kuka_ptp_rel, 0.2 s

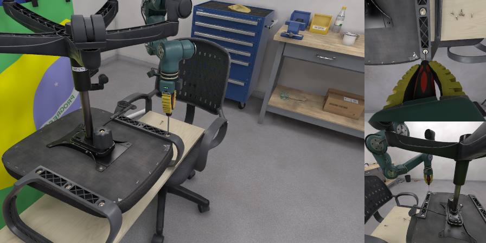R joints 38 -65 64 111 1 -108 -49, 112 -158 887, 5 -1 -100, -20 98 -2, 15. Torso joints 317. Base. Camera 529 -955 1425, -34 76 -55, 89 45 7

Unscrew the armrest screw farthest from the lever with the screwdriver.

PTP_REL {A1 1.43, A2 1.11, A3 0.26, A4 -0.67, A5 1.49, A6 -1.57, A7 -26.40}
GRIP(3.9)
